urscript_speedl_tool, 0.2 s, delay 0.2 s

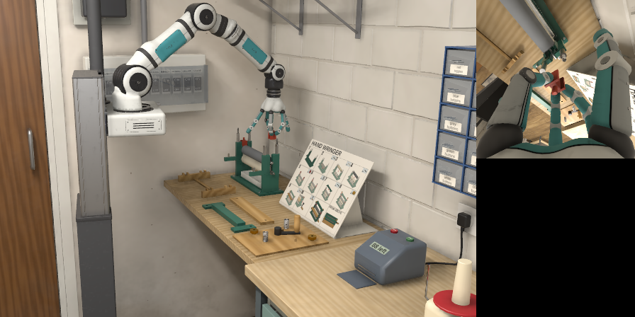R 148 474 2332, -1 100 0, 39 1 -92, 23, tips 0 -20 146, 89 -29 145, 11 16 145, -11 15 146, -98 -31 142. Base. Camera 1598, 0 25 97, 100 -1 0

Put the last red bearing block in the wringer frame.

speedl(in_tool([0.001, -0.011, 0.111, 0.01, -0.01, -0.04]), a=5)
rq_move(243)
set_thumb([0.000, 0.000, 0.000])
set_index([0.000, 0.000, 0.000])
set_middle([0.000, 0.000, 0.000])
set_ring([-0.005, -0.002, -0.001])
set_little([0.000, 0.000, 0.000])
set_base([0.000, 0.000, 0.00])
